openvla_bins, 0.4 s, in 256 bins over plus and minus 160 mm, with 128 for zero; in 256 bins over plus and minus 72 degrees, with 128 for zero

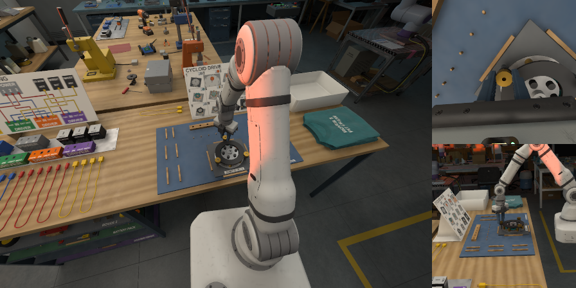R 49 -36 834, 4 59 80, 82 44 -36, 25. Base. Head -6 52. Camera 708, 0 -62 -79

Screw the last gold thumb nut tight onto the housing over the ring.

129 129 127 128 179 194 0 128 128 128 128 128
